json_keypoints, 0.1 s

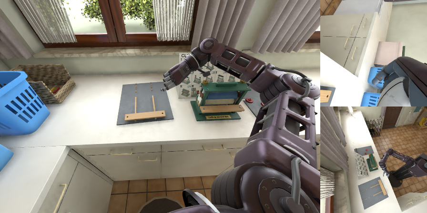R 467 -253 270, 58 41 -71, -56 83 2, 32, tips 13 9 104, 13 70 105, 5 36 62, -8 33 55, -18 32 50. Base. Head -28 46. Camera 121 -41 562, 61 -32 -72, -47 -88 0
{"arm": {"points": [397.6, -302.4, 355.2, 481.3, -274.3, 269.9, 452.2, -231.6, 271.1], "thumb": [12.8, 8.6, 104.4], "index": [12.6, 69.6, 105.4], "middle": [5.1, 36.3, 62.1], "ring": [-8.0, 33.4, 55.3], "little": [-17.7, 32.4, 49.6]}, "base": [0.0, 0.0, 0.000], "head": [-0.487, 0.803]}

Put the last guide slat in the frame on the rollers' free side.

{"arm": {"points": [397.8, -302.1, 355.3, 481.5, -274.0, 270.0, 452.3, -231.2, 271.1], "thumb": [12.6, 8.5, 104.4], "index": [13.0, 69.5, 105.5], "middle": [5.1, 36.3, 62.2], "ring": [-8.1, 33.5, 55.4], "little": [-17.4, 32.4, 49.6]}, "base": [-6.2, -46.2, 0.125]}
